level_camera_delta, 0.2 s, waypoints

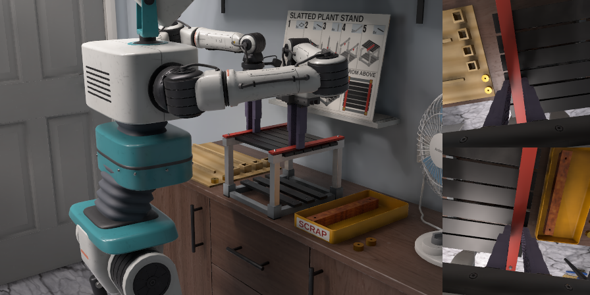R 202 438 1574, 0 100 0, 57 0 -82, 21. L 92 439 1765, 0 100 0, 56 0 -83, 21. Base. Camera 642, -1 27 96, 100 2 0

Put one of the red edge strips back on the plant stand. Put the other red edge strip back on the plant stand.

R500503500500500500479 L500503500500500500479 B500500500
